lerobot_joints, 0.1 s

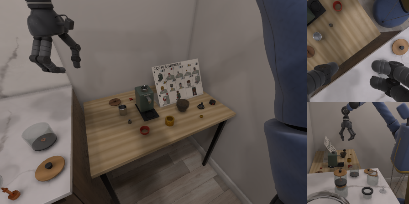R joints 145 3 -119 94 -60 54 33, 671 139 442, -2 0 -100, -84 54 1, 58, tips 0 -49 176, 15 32 161, -15 32 161. Torso joints 565. Base. Head -17 37. Camera 138 -28 635, 76 -24 -60, -30 -96 0
{"j1.pos": 145.0, "j2.pos": 3.1, "j3.pos": -119.2, "j4.pos": 93.9, "j5.pos": -60.4, "j6.pos": 53.8, "j7.pos": 33.3, "grip.pos": 38, "thumb_x.pos": 0.0, "thumb_y.pos": -48.6, "thumb_z.pos": 176.1, "index_x.pos": 15.2, "index_y.pos": 32.1, "index_z.pos": 161.4, "middle_x.pos": -15.2, "middle_y.pos": 32.1, "middle_z.pos": 161.4, "t1.pos": 565.1, "forward.pos": 0.0, "left.pos": 0.0, "turn_left.pos": 0.0, "pan.pos": -17.2, "tilt.pos": 37.0}

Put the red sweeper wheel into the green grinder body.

{"j1.pos": 144.2, "j2.pos": 3.0, "j3.pos": -125.4, "j4.pos": 91.5, "j5.pos": -56.6, "j6.pos": 53.5, "j7.pos": 21.0, "grip.pos": 31, "thumb_x.pos": 0.0, "thumb_y.pos": -36.7, "thumb_z.pos": 160.6, "index_x.pos": 15.2, "index_y.pos": 30.9, "index_z.pos": 160.1, "middle_x.pos": -15.2, "middle_y.pos": 30.9, "middle_z.pos": 160.1, "t1.pos": 564.6, "forward.pos": -0.1, "left.pos": 0.1, "turn_left.pos": 0.0, "pan.pos": -17.1, "tilt.pos": 37.0}
